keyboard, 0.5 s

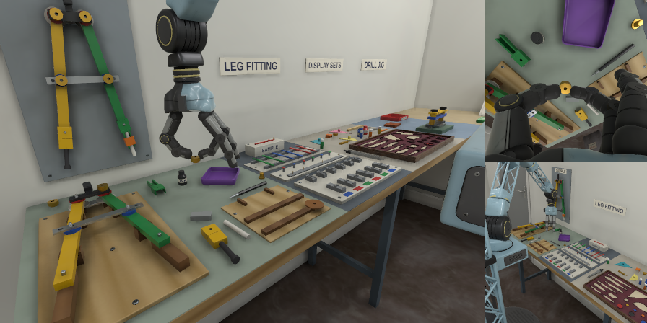R -123 186 591, 1 100 0, 100 -1 -7, 14, tips 0 -21 158, 30 96 176, 0 17 160, -30 95 176. Camera 297, -1 33 95, 100 4 0

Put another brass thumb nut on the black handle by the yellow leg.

> a141 s40 q6 x14
